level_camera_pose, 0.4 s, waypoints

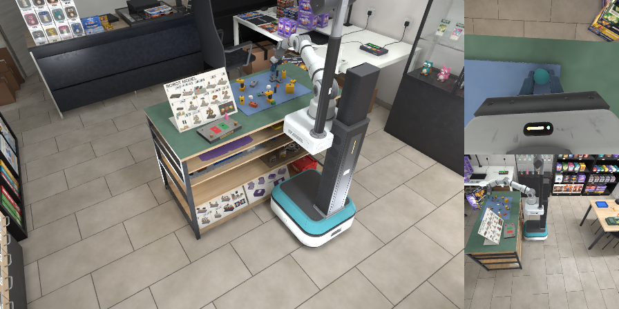R 286 1084 2293, -23 93 29, 77 -1 63, 28. Base. Camera 1120, -3 65 76, 100 4 0
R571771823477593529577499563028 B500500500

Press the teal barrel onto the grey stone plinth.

R563761806475593527574500568000
